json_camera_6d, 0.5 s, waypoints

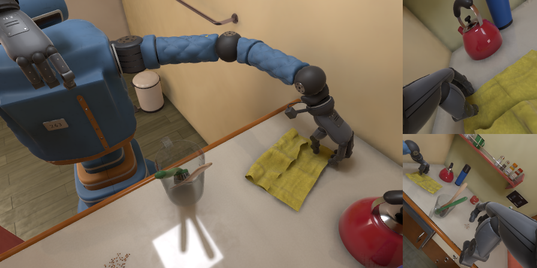R -280 -98 497, 5 67 74, 68 52 -52, 28, tips 17 16 108, 27 77 109, 6 44 75, -13 40 66. L 345 56 709, 5 67 74, -75 -46 47, 28, tips 17 -25 123, 26 -69 125, 6 -69 124, -15 -70 121. Camera 602, -5 -67 -74
{"right": {"position": [-0.280, -0.098, 0.497], "rotation": [0.736, -0.523, 0.431, 0.676, 0.521, -0.521], "gripper": 0.028, "thumb": [0.017, 0.016, 0.108], "index": [0.027, 0.077, 0.109], "middle": [0.006, 0.044, 0.075], "ring": [-0.013, 0.040, 0.066]}, "left": {"position": [0.345, 0.056, 0.709], "rotation": [-0.654, 0.583, -0.482, -0.755, -0.457, 0.471], "gripper": 0.028, "thumb": [0.017, -0.025, 0.123], "index": [0.026, -0.069, 0.125], "middle": [0.006, -0.069, 0.124], "ring": [-0.015, -0.070, 0.121]}}

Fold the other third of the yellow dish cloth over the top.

{"right": {"position": [-0.280, -0.098, 0.497], "rotation": [0.736, -0.523, 0.431, 0.676, 0.521, -0.521], "gripper": 0.028, "thumb": [0.017, 0.016, 0.108], "index": [0.027, 0.077, 0.109], "middle": [0.006, 0.044, 0.074], "ring": [-0.013, 0.041, 0.066]}, "left": {"position": [0.346, 0.063, 0.718], "rotation": [-0.645, 0.588, -0.488, -0.762, -0.449, 0.466], "gripper": 0.028, "thumb": [0.017, -0.025, 0.123], "index": [0.026, -0.068, 0.125], "middle": [0.006, -0.068, 0.125], "ring": [-0.015, -0.067, 0.121]}}
